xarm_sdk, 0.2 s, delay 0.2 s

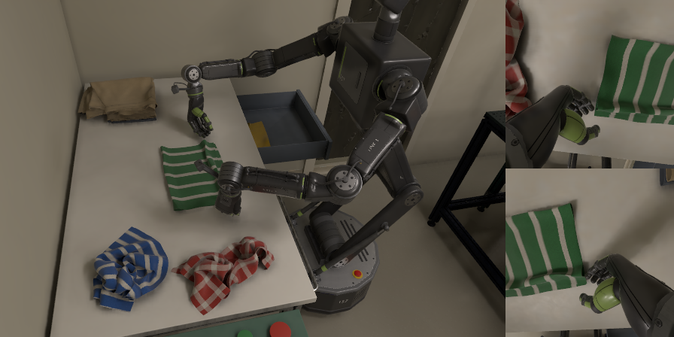R 545 -191 855, -51 67 -54, 47 -31 -83, 30, tips 15 25 124, 21 70 126, 4 69 125, -13 70 122, -27 72 109. L 522 166 857, -45 -71 -54, -45 -35 82, 30, tips 15 -24 124, 21 -69 125, 4 -70 125, -13 -70 122, -28 -72 109. Base. Camera 725 1022 1759, -22 -71 -66, -97 24 6
right.set_servo_cartesian([545.3, -191.0, 854.8, -123.0, -9.1, 42.8])
right.set_gripper_position(265)
right.move_thumb(14.9, 24.5, 124.3)
right.move_index(21.2, 69.6, 125.7)
right.move_middle(3.9, 69.3, 125.1)
right.move_ring(-12.7, 69.9, 121.6)
right.move_little(-27.4, 71.7, 109.3)
left.set_servo_cartesian([522.4, 165.5, 857.2, 123.3, -9.2, -38.4])
left.set_gripper_position(266)
left.move_thumb(14.9, -24.3, 124.2)
left.move_index(20.8, -69.1, 125.2)
left.move_middle(3.8, -69.5, 125.2)
left.move_ring(-12.8, -69.8, 121.9)
left.move_little(-27.7, -71.6, 109.3)
base.move(0.0, 0.0, 0.0)

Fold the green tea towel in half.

right.set_servo_cartesian([546.8, -202.7, 861.3, -123.0, -9.1, 42.8])
right.set_gripper_position(283)
right.move_thumb(15.1, 24.3, 124.3)
right.move_index(21.3, 70.7, 125.7)
right.move_middle(4.0, 69.2, 125.0)
right.move_ring(-12.7, 69.8, 121.7)
right.move_little(-27.4, 72.7, 109.3)
left.set_servo_cartesian([523.0, 177.9, 863.9, 123.3, -9.1, -38.4])
left.set_gripper_position(280)
left.move_thumb(14.8, -23.2, 124.2)
left.move_index(20.8, -70.3, 125.2)
left.move_middle(3.7, -69.5, 124.9)
left.move_ring(-12.8, -70.9, 121.9)
left.move_little(-27.7, -71.8, 109.2)
